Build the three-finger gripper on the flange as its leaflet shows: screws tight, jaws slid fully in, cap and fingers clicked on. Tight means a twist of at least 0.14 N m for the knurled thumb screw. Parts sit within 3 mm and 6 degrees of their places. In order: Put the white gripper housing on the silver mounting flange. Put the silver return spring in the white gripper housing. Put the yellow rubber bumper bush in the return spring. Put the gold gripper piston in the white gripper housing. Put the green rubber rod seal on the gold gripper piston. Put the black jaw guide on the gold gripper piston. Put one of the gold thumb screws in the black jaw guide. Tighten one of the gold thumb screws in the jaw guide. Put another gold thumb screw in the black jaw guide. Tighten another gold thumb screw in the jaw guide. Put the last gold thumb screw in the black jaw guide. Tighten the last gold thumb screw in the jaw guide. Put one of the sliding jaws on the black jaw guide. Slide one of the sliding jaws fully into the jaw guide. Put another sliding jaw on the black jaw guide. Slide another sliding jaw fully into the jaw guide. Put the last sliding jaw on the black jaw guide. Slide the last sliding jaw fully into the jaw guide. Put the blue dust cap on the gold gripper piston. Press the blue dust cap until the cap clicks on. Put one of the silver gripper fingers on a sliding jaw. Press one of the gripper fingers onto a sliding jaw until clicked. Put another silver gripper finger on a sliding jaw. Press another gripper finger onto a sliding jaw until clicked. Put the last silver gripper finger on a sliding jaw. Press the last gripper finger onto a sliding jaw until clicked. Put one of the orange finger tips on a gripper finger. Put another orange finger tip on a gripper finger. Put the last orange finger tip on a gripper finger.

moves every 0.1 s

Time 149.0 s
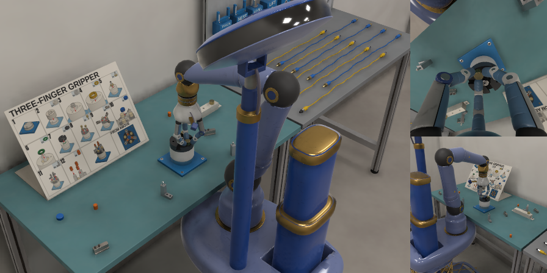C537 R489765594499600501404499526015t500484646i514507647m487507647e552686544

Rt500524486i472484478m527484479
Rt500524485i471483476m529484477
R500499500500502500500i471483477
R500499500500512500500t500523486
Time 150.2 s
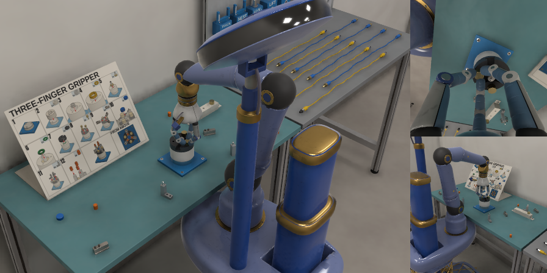C537 R490766594500600501438499578012t500486645i516503646m492509645e549685541

Ri466491477m520478480
R499499500501502500500
R499499500501511500500
R499499500500518500500i465492477m520477481
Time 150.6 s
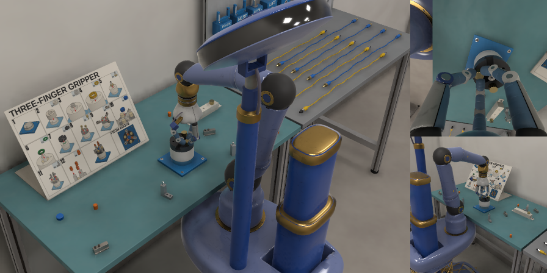C537 R490766594500600501446499584012t500486645i515503646m492509645e549685541

R499499500500514500500
Rt501522486m519476480
hold
Rt501522486i464493476m519475480
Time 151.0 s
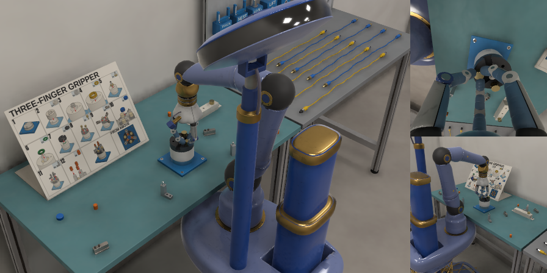C537 R490766594500600501453499588012t500486645i515503646m491509645e549685540

R499499500500502500500t501522486i464494476
R499499500500507500500t501522486m518475480
R499499500500512501500t501522486i464494476m518474480
R499499500500509501500t501522486
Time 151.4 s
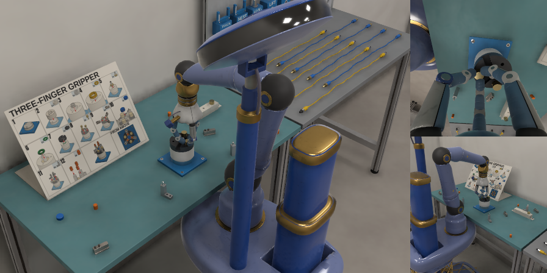C537 R490766594499600501463499593012t500486645i515504646m491509645e548685540

R499499500500504500500t502522487i464495476
Rt502522487m518473480
Rt502522487i463495476
R499499500500497500500t502522487
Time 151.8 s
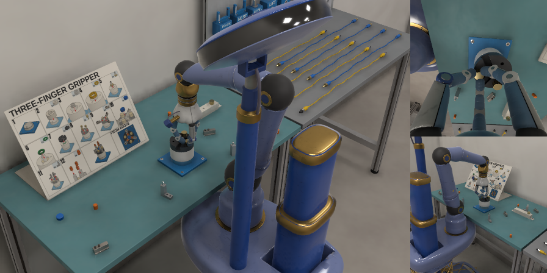C537 R490766594500600501464499593012t500486645i515504646m491509645e548685540

R499499500500479500500t502522487i463496476m517472480
R499499501500463500500t501517490i470493481m517479484
R499499500500472500500t500506497i490498496m506493496
R500499501t500500499i503498501m503502500
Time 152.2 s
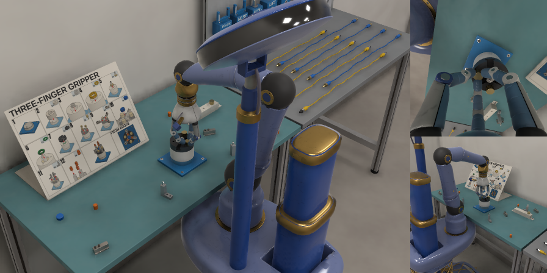C537 R489766594500600501433499574014t500485646i512507646m486506646e549685541

Rt500500499i504498500m502503499
R500500500500500500500t500499500i504499500m502503499
R500500500t500499500m501503499
Rt500497499i504501499m499504499
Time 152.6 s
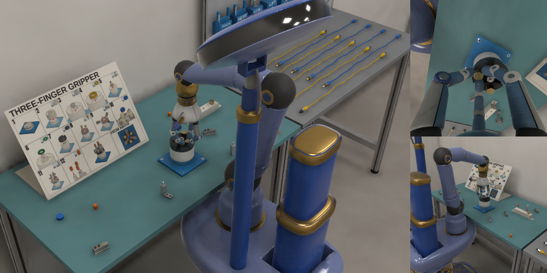C537 R489766594500600501432499574019t500482646i517506646m487510646e549685542

Rt500497499
Rt500498500i502501500m498502500
Rt500499501i501503501m496500501
Rt500499501i500503501
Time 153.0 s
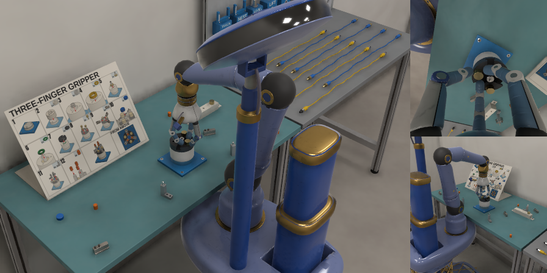C537 R489766594500600501432499574025t500480646i519508646m484512646e549685542

Rt500499501i500503501m496499501
Ri500502500
Rt500499500
Rt500499500i500501500
R500498500
R500492500
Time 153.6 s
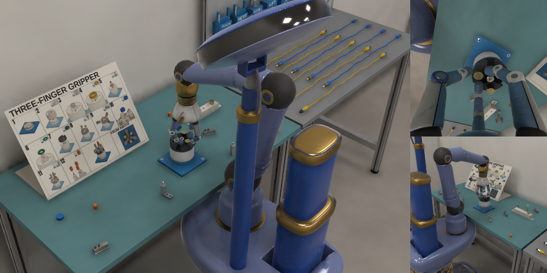C537 R489765594500600501432499574028t500478646i519511647m482511646e549685541

R501486501500499500500t500498500i502501500m498501500
R503486510500494500500
R505490521500489500500m498501500
R509495536500481500500
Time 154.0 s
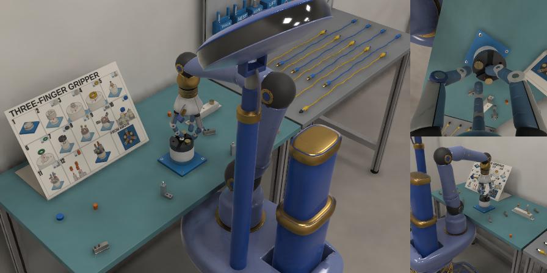C537 R491760598499600501426499568031t500476646i521512647m480512646e549685542

R512498548500474500500
R514502556501470500500
R515505558501469500500
R515506559501469500500
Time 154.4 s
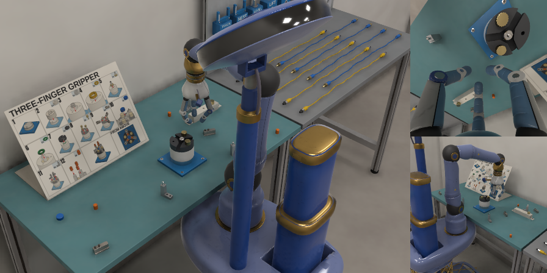C537 R496760621499600500405499532032t500476646i521512647m479512646e538683553

R515508559501468500500
R515509558502468500500
R515510558502469500500
R516511559502469500500
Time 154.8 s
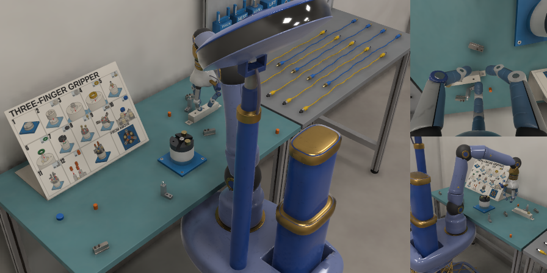C537 R503764646499600500401499485032t500476646i521512647m479512646e521685569

R515513559502469500500
R514515555502471500500
R513516549501474500500
R510516537501480500500
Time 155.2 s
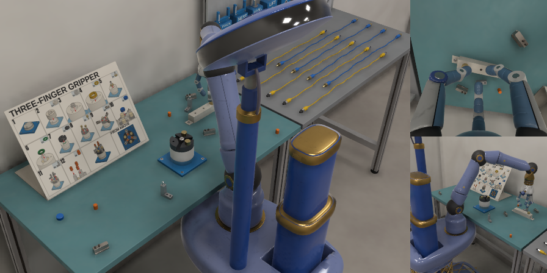C537 R509770670500600500417500445032t500476646i521512647m479512646e512694590

R506515523502487500500
R503510511502494500500
R501506504
hold
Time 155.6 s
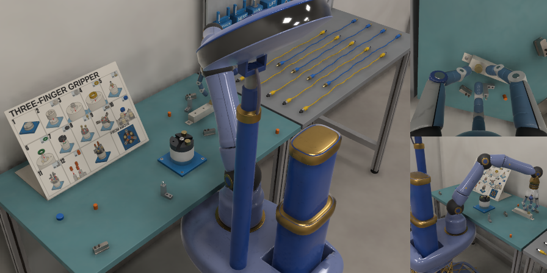C537 R510774676500600501424501435032t500476646i521512647m479512646e512698596

hold
hold
R500505499
R500510499
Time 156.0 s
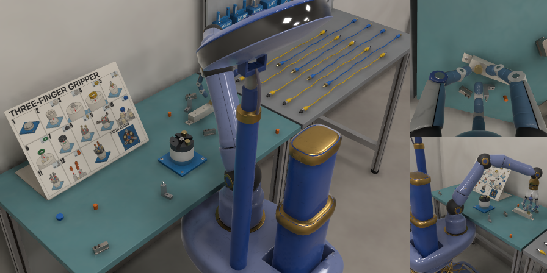C537 R510776676500600501424501435032t500476646i521512647m479512646e512698596

R500513499
R500513500
R500508500
R500503500
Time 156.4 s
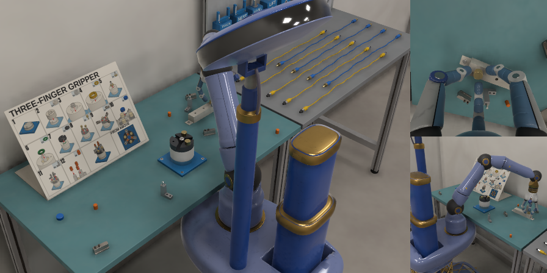C537 R510780676500600501424501435032t500476646i521512647m479512646e512698596

hold
Rt500502500i497499500m502499500
Rt500505500i496498500m504498500
Ri496498500
Rt500504500i496498500m504498500
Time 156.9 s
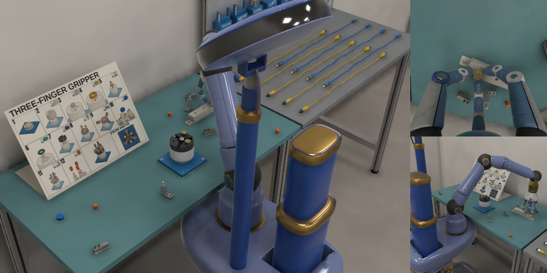C537 R510781676500600501424501435025t500480646i518510647m482510647e512698596

Rt500504500i496498500m504497500
Rt500504500i496498500m504497500
Rt500505500i496497500m504497500
Rt500499500i495497500m502499500
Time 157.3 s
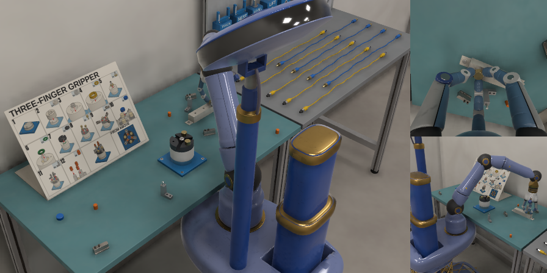C537 R510780676500600501424501435017t500484647i514508647m486508647e512698596

Rt500501499i499499499m502499499
Rt500504498i495497497m506497497
Rt500509497i492496495m510494495
Rt500509497i490495495m510494495
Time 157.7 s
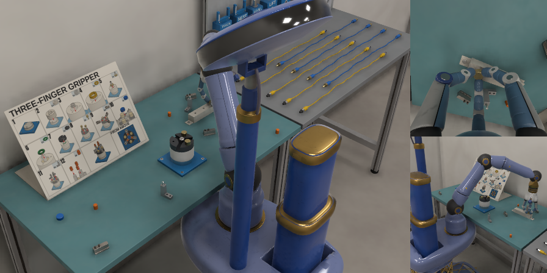C537 R510781676500600501424501435015t500485646i513507646m487508647e512698596

hold
hold
R500492500m510493494
R500484500t500508496
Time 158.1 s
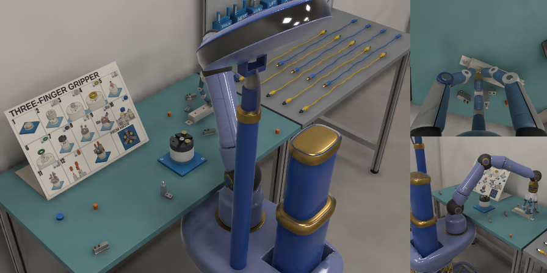C537 R510779676500600501424501435014t500485647i513507646m487508647e512698596

R500478500i490495494
R499475498500499500500i489495494e500497495
R496476490500495500500e500493488
R491479479500490501500
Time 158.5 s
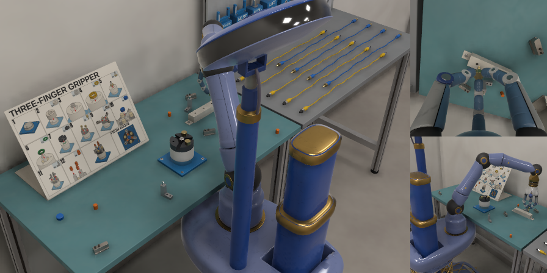C537 R510769674500600501426501433014t500485646i513507646m487508646e512696593

R486480465499485500500
R481480454499480500500
R478481448500477500500
R478483446499476500500
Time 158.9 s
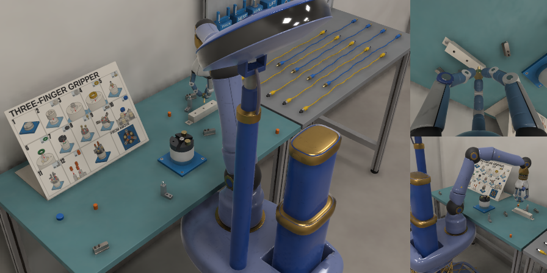C537 R502761656499600502447501415014t500485646i513507646m487508646e518687576

R477485445499475500500
R477487445499475500500
R477488444499475500500
R477490445499476500500
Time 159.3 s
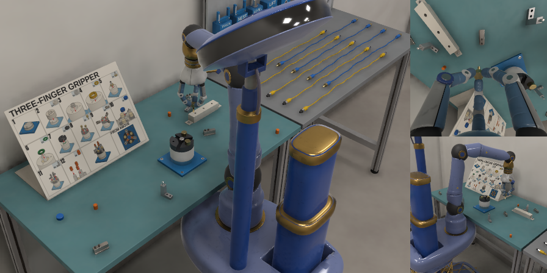C537 R492755632499600502482502402014t500485646i513507646m487508646e529683559

R476491444498475500500
R476493444498475500500
R477497445499476500500
R479501449499478500500
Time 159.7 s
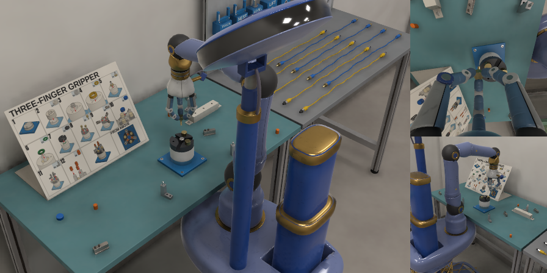C537 R483753608499600502518502402014t500485646i513507646m487508646e540683549

R484506462499483500500
R490511476499489500500
R495510489
R498506496499498500500
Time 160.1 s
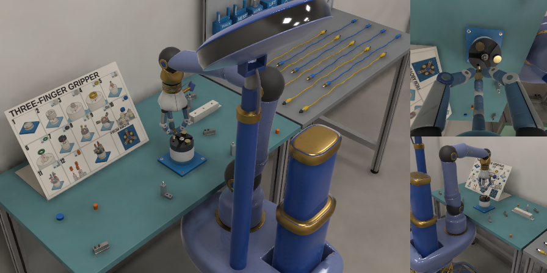C537 R478756596499600501535501406014t500485646i513507646m487508646e543684547

Rm510492494
hold
hold
R500503502500501502500
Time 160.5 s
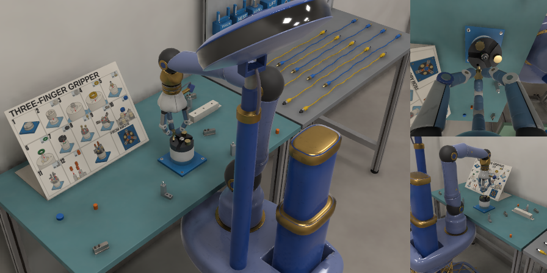C537 R478757596499600501536501407014t500485646i513507646m487507646e542683547

R500506503
R500507502
R500507500501500501500
R500505500
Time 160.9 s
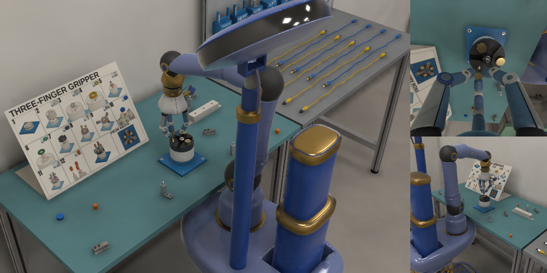C537 R478760597497600501535502406014t500485646i513507646m487507646e543684547

hold
hold
Rt500509496i490495495
R500501500
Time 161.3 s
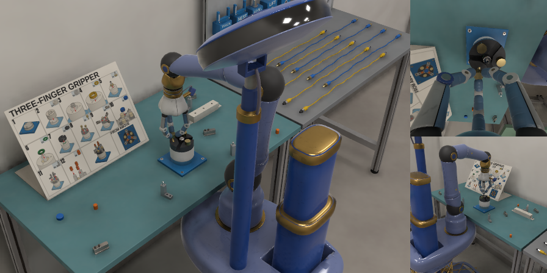C537 R478761597497600501535502406014t500485646i513507646m487507646e543684547

R500508500
R500514500
R500511500
hold
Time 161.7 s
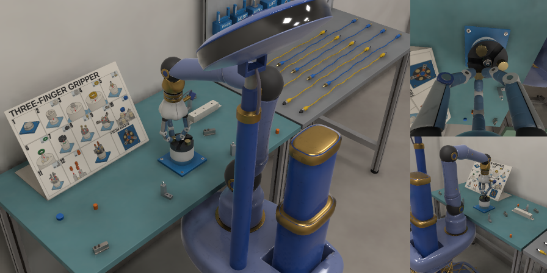C537 R478764597497600501535502406014t500486646i513508646m487508646e542683548

hold
R499501500499523499500t500507497i491494496m509492495
R499501500498547498500t500506497i492495496m507493496
R499501500499556499500i493496497
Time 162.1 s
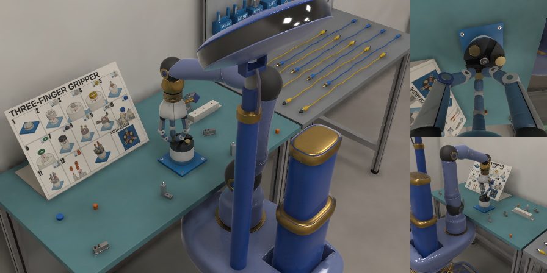C537 R478764597498600501502501400014t500486646i513507646m487508646e541683548

R500501500500557499500t500505498i493497497m505494497
R500501500500557500500
R499501500499557500500t500505498i494498497
R499501500499557500500m504495498
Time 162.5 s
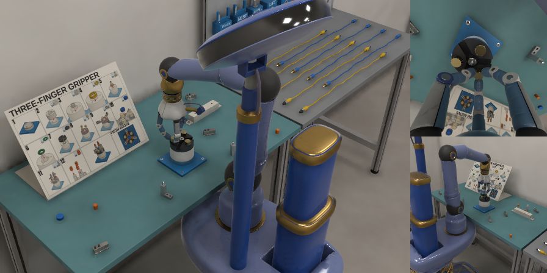C537 R478764597499600501435500424014t500485646i513507646m487508646e540683546

R499501501500557500500i494498498
R500501500500557500500t500505498
R500501500500557500500
R499501501500557500500
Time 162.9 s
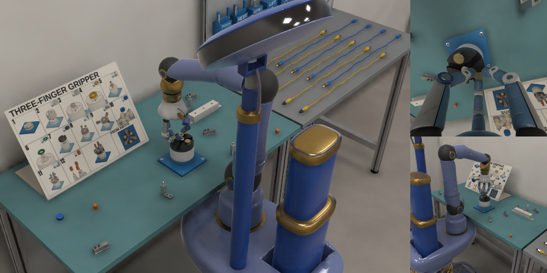C537 R478764597500600502400499509014t500485646i513507647m487507647e538683545

R499501501500557500500
R500501501500557500500i494499498
R500501500500557500500
R500501500500556501500
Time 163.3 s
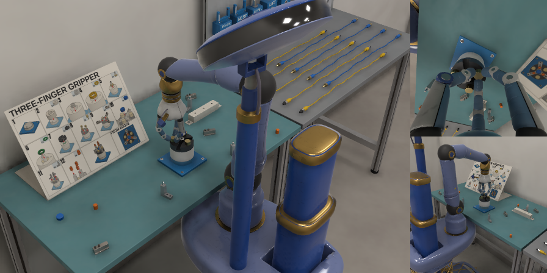C537 R478764597500600501441499581015t500485647i513507647m487507647e537683544

R500501501500557501500
R500501501500557500500
R500501501500556500500
R500500500500557500500
